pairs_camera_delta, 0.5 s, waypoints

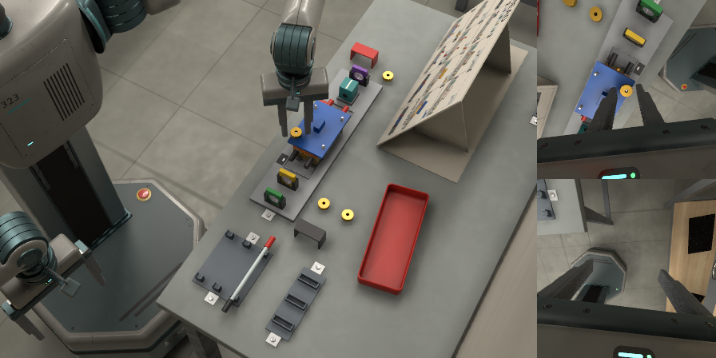R -357 225 1258, 5 51 86, -69 63 -34, 128. L 58 -108 1504, 5 52 85, -99 11 -1, 37. Base. Camera 2198, -5 -51 -86

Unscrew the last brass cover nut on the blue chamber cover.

R: position x=+0 y=+0 z=+0 | L: position x=+1 y=+6 z=+11 rotation rx=+0.1 ry=+0.5 rz=+0.9 grip=-25 | base forward=+0 left=+0 turn_left=+0.0
